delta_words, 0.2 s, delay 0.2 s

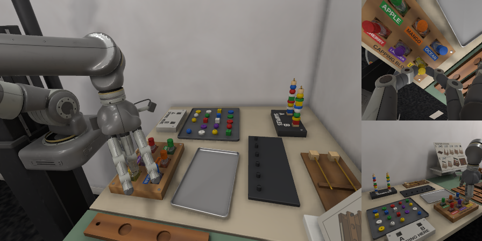R -173 317 432, 3 100 -6, 45 -7 -89, 13, tips 0 -19 175, 30 126 156, 0 17 177, -30 126 156. Base. Camera 391, -5 43 90, 99 11 0

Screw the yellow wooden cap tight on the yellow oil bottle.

R down 3 away 1 cw 18 close 13t500524489i500500500m500465482r500501500 B500500500
